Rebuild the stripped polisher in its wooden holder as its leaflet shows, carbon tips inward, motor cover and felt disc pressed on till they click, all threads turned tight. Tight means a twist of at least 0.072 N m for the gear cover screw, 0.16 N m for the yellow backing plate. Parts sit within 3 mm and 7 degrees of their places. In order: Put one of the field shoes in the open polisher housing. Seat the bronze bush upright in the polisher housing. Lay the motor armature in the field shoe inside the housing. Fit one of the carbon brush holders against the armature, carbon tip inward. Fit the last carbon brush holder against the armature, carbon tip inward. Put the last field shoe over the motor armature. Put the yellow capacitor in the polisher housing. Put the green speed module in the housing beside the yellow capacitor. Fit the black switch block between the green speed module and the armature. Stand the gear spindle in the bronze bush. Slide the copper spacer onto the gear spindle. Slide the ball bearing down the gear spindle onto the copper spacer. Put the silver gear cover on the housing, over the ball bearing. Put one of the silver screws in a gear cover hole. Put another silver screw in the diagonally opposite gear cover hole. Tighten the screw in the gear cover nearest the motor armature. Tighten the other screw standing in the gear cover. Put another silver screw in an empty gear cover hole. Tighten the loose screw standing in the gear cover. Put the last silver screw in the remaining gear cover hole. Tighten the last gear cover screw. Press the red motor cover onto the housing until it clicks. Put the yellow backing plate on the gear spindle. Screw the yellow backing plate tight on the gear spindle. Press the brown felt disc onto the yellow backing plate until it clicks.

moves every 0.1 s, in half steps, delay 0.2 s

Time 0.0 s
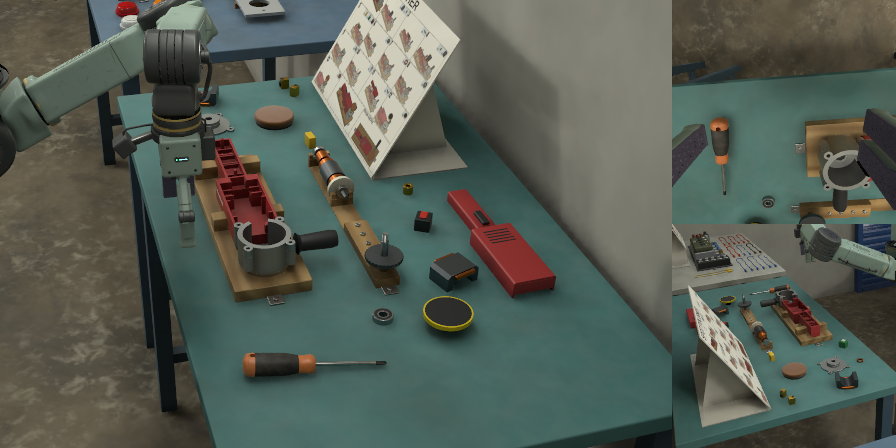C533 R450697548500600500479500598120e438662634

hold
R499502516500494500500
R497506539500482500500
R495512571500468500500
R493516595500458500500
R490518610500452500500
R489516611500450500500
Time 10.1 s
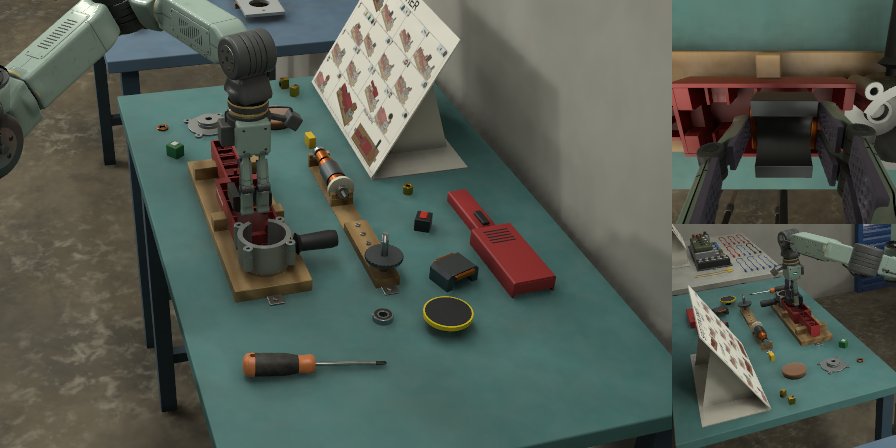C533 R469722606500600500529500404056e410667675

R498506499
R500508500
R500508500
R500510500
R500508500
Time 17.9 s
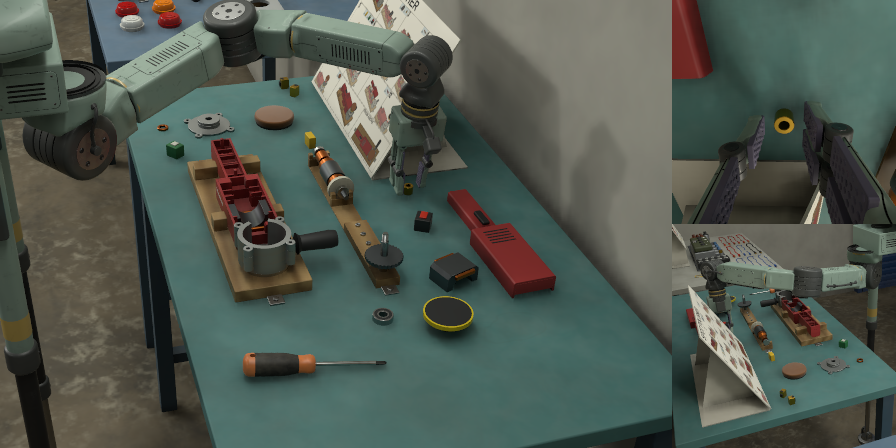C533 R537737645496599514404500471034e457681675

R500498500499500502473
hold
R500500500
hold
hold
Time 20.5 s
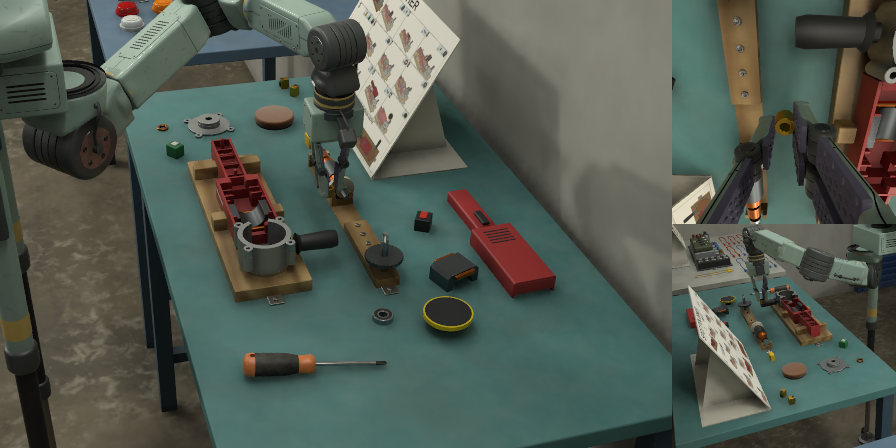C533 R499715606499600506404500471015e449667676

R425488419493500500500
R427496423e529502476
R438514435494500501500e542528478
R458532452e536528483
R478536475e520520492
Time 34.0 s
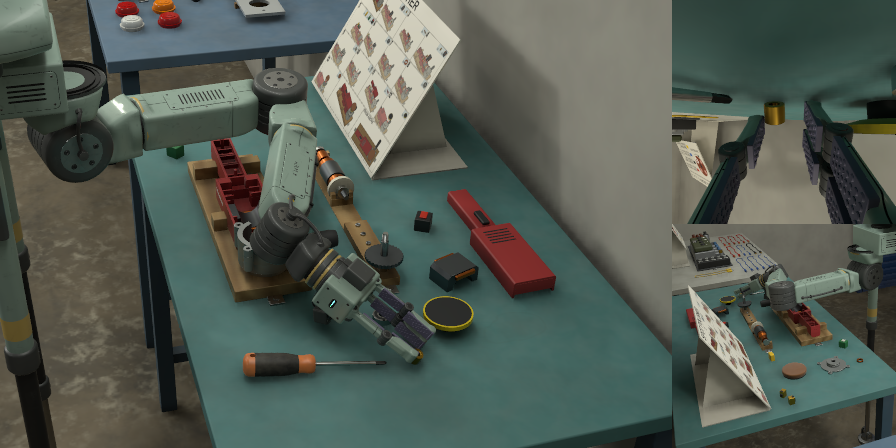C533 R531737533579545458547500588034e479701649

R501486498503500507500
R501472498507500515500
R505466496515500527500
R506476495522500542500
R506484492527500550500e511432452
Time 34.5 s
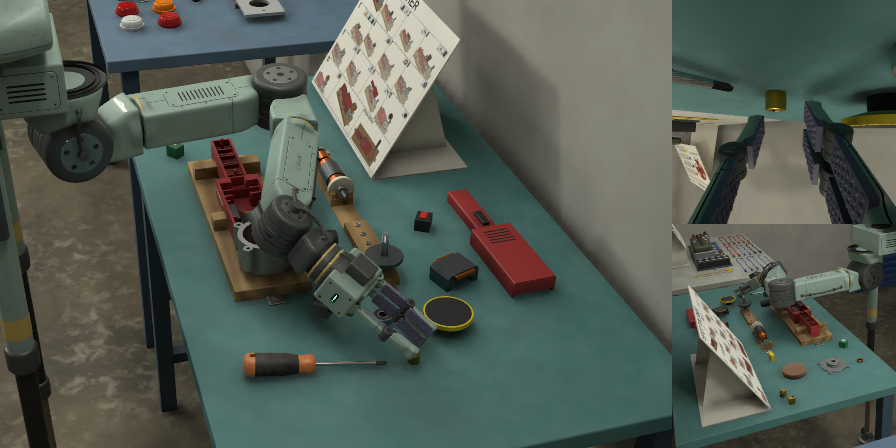C533 R531734533576550459547500588034e479697648

R500492493527500553500e515454440
R499498494529500554500
R501498496527500553500
R502498494527500553500
R502498494527500553500
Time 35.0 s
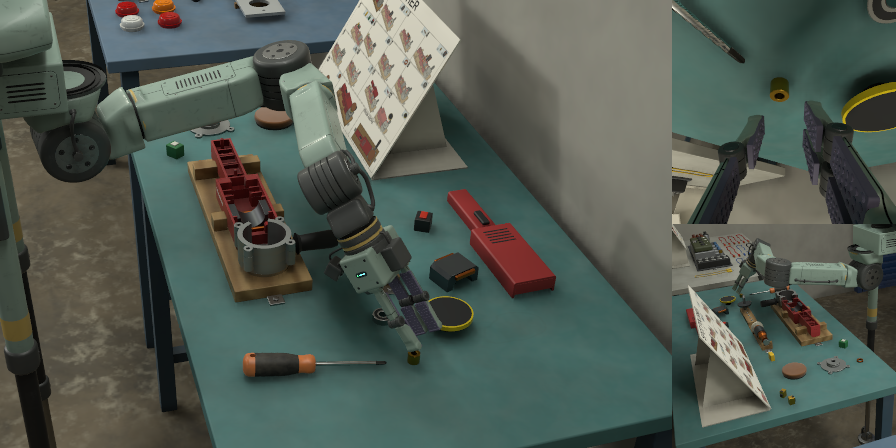C533 R532731531548584475547500588034e482682635

R500500493527500553500
R501500496526500547500
R499500497517500529500
R500500500507500512500
R502500501
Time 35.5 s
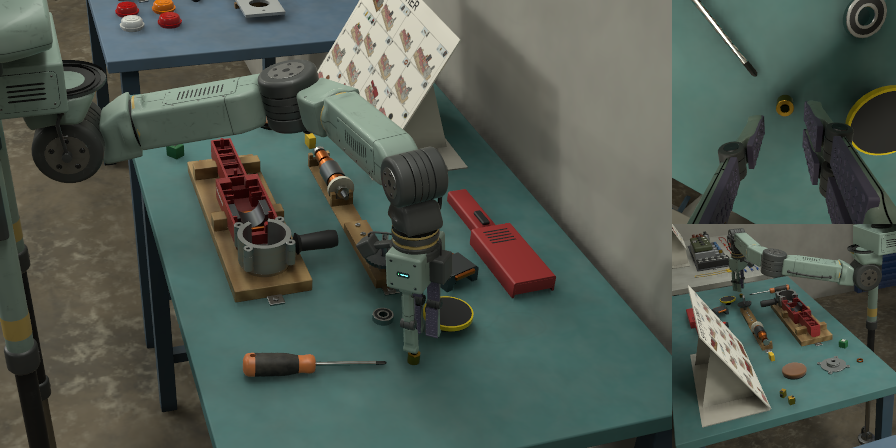C533 R532730530505600497547500588034e485681610

hold
R500502500
R498518503
R497534505
R498536503
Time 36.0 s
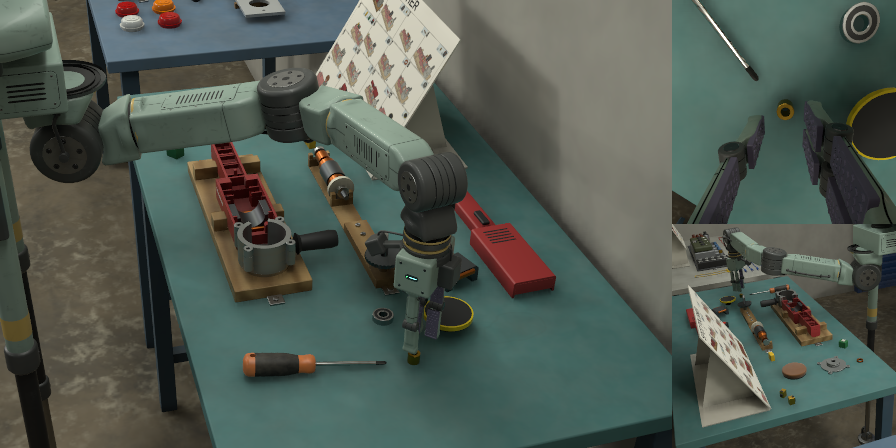C533 R532730530500600500547500588034e485681606

R499526502
R500516500
R500506500
hold
R500498500500500500473
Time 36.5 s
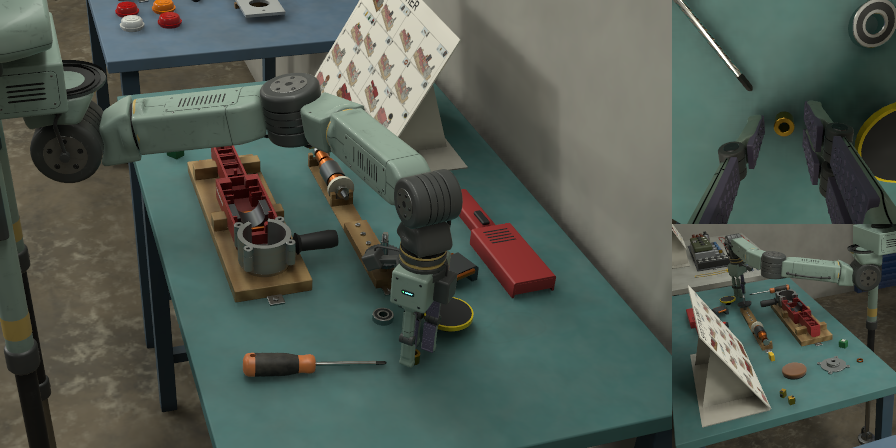C533 R532737530500600500547500588034e486684608

hold
hold
hold
hold
hold
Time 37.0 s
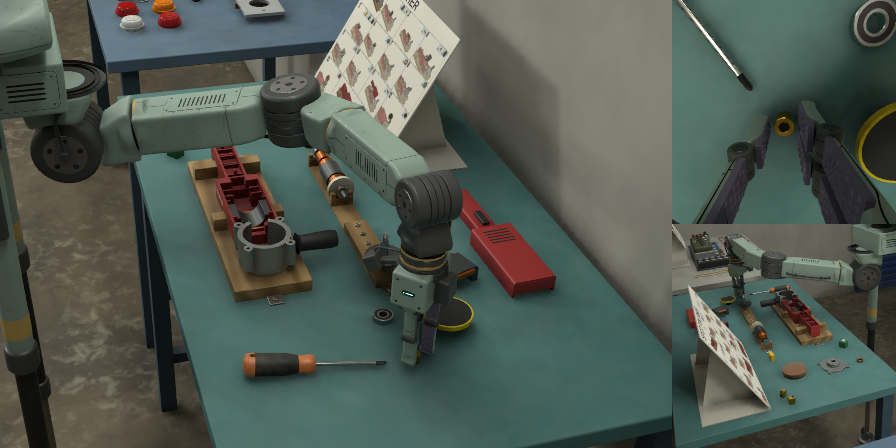C533 R532737530500600500547500588019e486684608

hold
hold
hold
hold
R500492500
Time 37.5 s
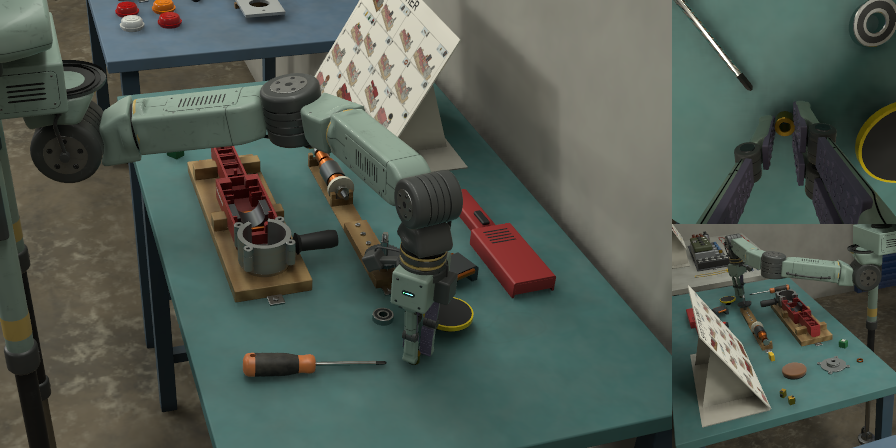C533 R532737530500600500547500588015e486684608

R498482503500498500500
R487460513500492500500
R473442525500482500500
R451442544500462500500
R431456562502442501500
R423466571501434503500
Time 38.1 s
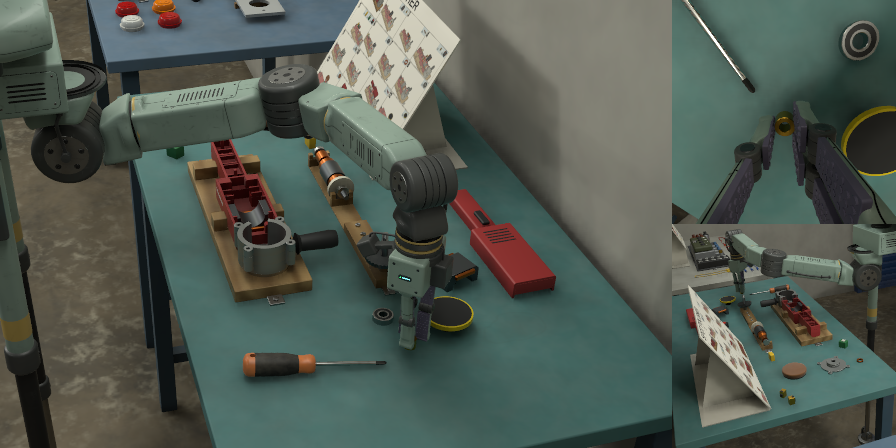C533 R529730533500600500542500591015e485680611

R421468572501436503500
R423468571501436503500
R420468571501436503500
R419468573501436503500
R419468573501436503500
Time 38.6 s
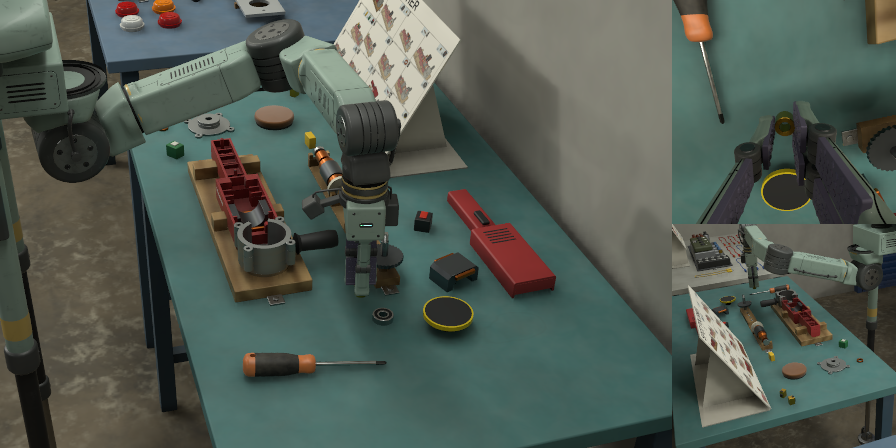C533 R511720550501600500490500599015e479671634

R419474573501434503500e451482578
R419478573501432503500e454500578
R420488574501432503500
R420498574501432503500
R435516560501446503500
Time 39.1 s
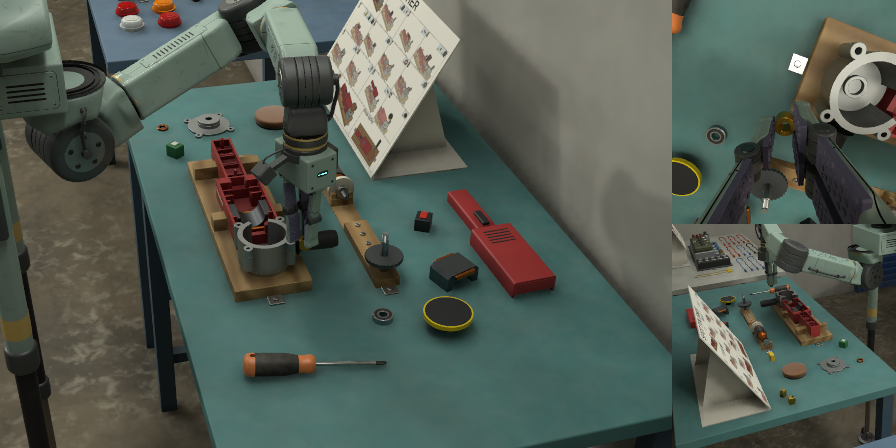C533 R490713568501600500437501578015e467665655

R456532540501466503500e472520544
R478534519501484503500e500538524
R493526507e512538511
R500514500
R501504498500500500500
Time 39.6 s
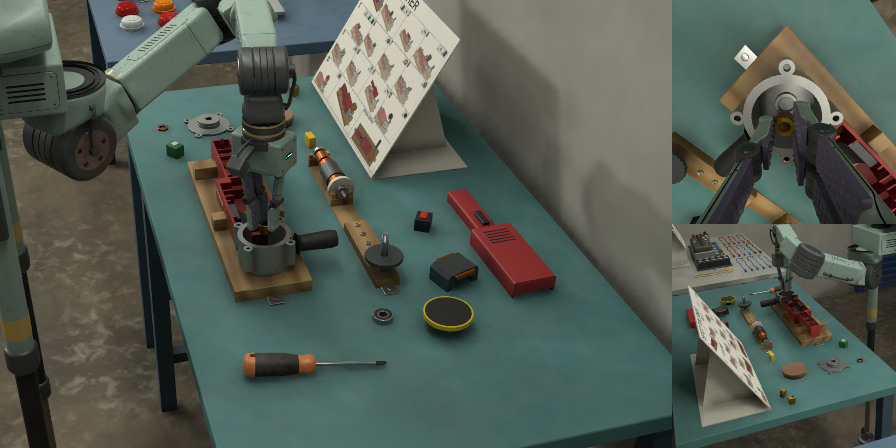C533 R476717581500600500412500548015e457667669

R500500500
hold
hold
R500502500
R500504500
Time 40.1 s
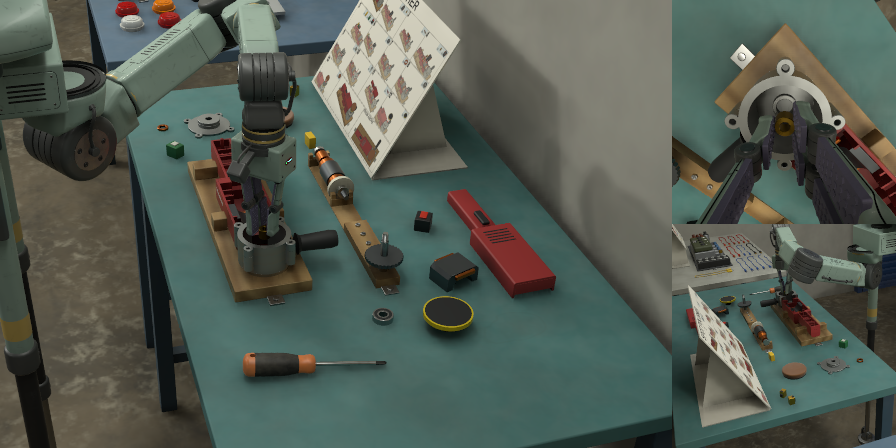C533 R476719581500600500412500547015e458669669

R500508500
R500510500
R500512500
R500512500
R500510500
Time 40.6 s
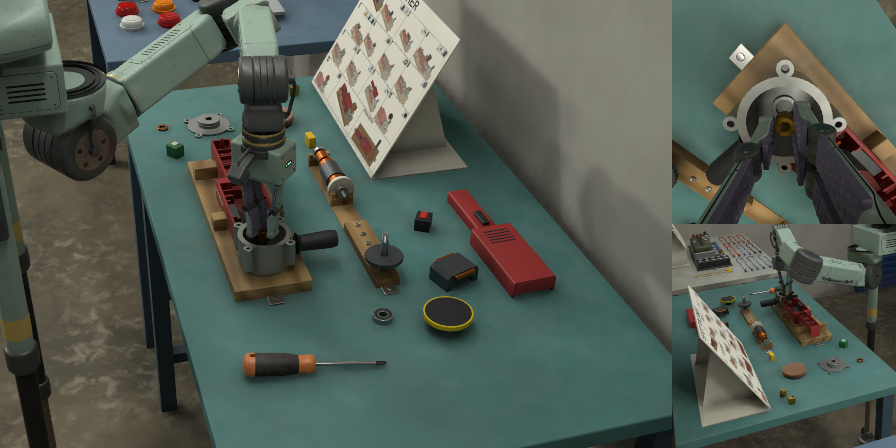C533 R476720581500600500412500547015e458670669

R500510500
R500512500
R500512500
R500510500
R500510500
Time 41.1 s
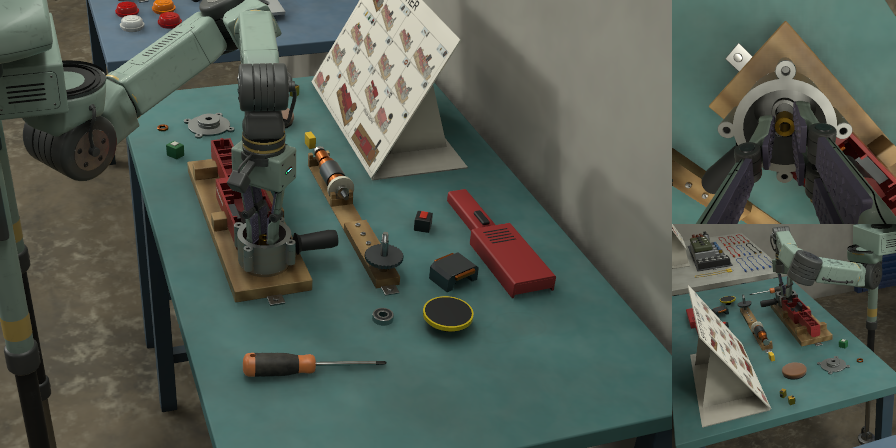C533 R476723581500600500412500547015e458671670

R500510500
R500512500
R500512500
R500510500
R500510500
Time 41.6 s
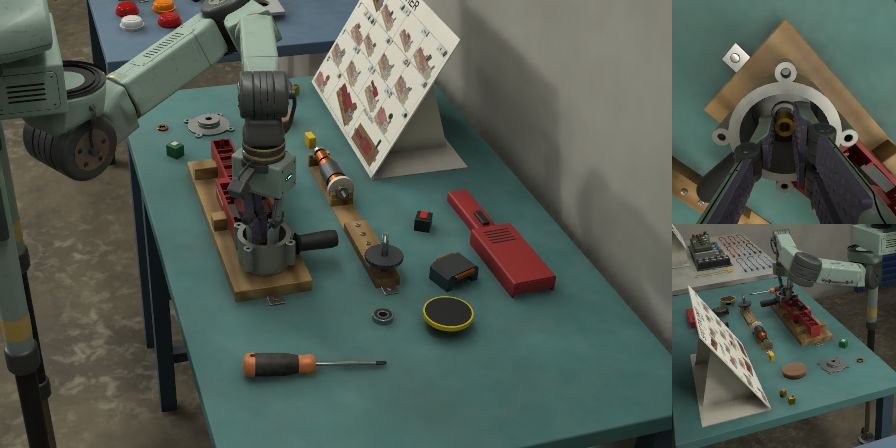C533 R476726581500600500412500547015e459672670

R500510500
R500512500
R500510500
hold
R500504500
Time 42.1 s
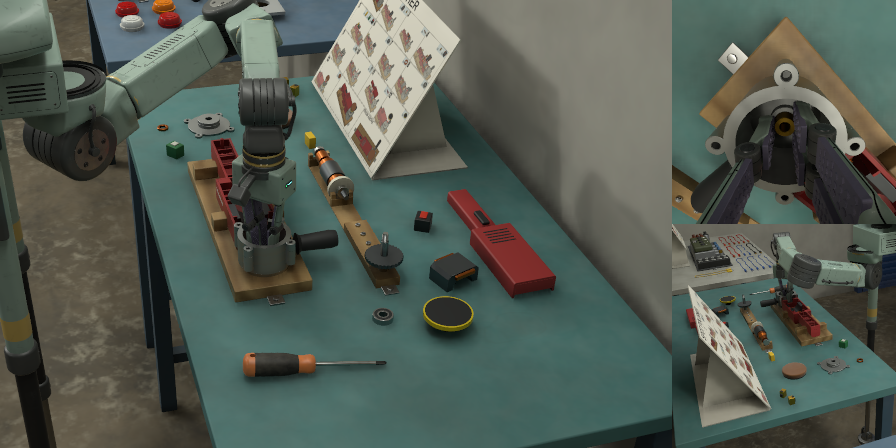C533 R476729581500600500412500547015e459673670

R500500500
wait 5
R500500500500500500510
R500500500500500500508
hold
hold
hold
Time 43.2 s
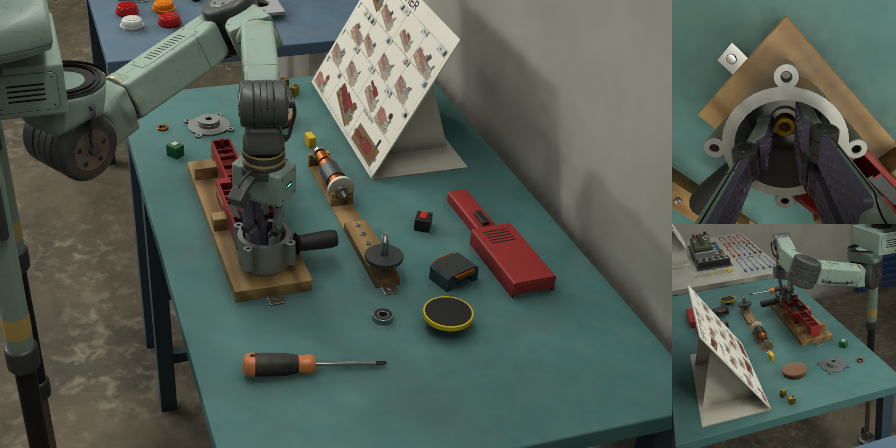C533 R476729581500600500412500547022e459673670

hold
R500484500
R500466500
R500450500
R501446506500498500500
R510448528500490500500
